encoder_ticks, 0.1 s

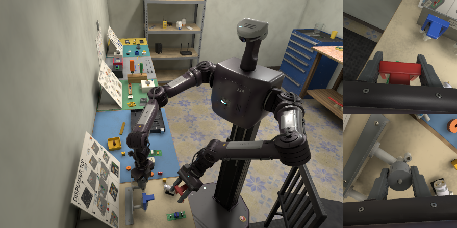R joints 73 18 -87 52 -78 -12 26, 586 -159 95, 0 0 -100, -99 -12 0, 33. L joints 95 29 -122 108 -37 -41 -35, 551 43 177, 65 -15 -74, -22 -98 0, 54. Torso joints 877. Base. Camera 1005 438 1037, -58 -58 -58, -73 69 4
2877,2255,1060,2640,1157,1914,2340,33,3133,2378,662,3277,1625,1583,1648,54,877,0,0,2048

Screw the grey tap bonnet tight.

2871,2255,1074,2644,1151,1894,2630,0,3133,2379,662,3278,1625,1582,1648,44,876,0,0,2048
